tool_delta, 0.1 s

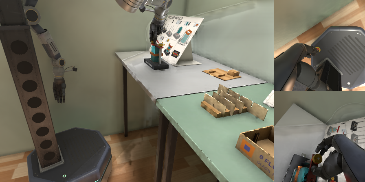R 101 170 1047, 0 100 0, -13 0 99, 36, tips 15 21 125, 24 72 126, 7 72 126, -10 40 66, -22 39 60. L -480 546 1007, 26 69 -68, 40 -72 -57, 96, tips 15 12 123, 21 -106 124, 4 -106 125, -13 -107 122, -28 -104 102. Base. Camera 1109, 1 43 90, 100 -1 0

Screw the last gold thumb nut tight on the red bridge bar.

R500500500500500500497t500504500i500496500m500496500r500500500l500500500 L500500500 B500500500
